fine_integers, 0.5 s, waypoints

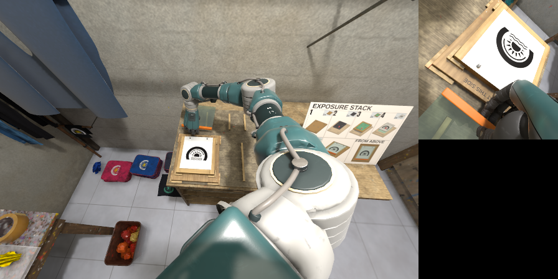R 541 -339 55, 27 -26 -93, -66 66 -37, 11, tips 16 36 124, 21 62 125, 4 61 124, -12 58 122, -27 60 109. Base. Head -41 57. Camera 107 -51 734, 40 -35 -84, -66 -75 0
54107,-33921,5487,-11323,27201,-5169,1086,1641,3580,12435,2146,6193,12521,397,6139,12449,-1218,5826,12176,-2722,5991,10896,0,0,0,-7189,9989

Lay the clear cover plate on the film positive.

53774,-33513,8423,-11237,27064,-5547,0,1549,5289,11834,2093,5303,12252,405,5886,12359,-1237,5687,12109,-2799,5919,10897,15,-15,0,-7187,9987
